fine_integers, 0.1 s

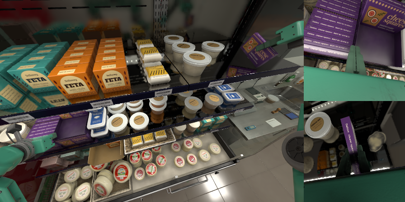R 620 -598 958, 69 0 -72, 0 -100 0, 18. L 587 370 677, 72 0 -69, 0 -100 0, 0. Base. Camera 277 -20 1136, 65 -17 -74, -25 -97 0
61999,-59798,95769,29125,-55,11758,1772,58662,37041,67663,28903,22,12283,0,0,0,0

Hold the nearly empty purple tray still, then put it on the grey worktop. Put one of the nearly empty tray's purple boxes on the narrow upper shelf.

62050,-59811,95468,29155,-65,11706,1570,58656,37043,67687,28898,28,12281,0,2,9,1
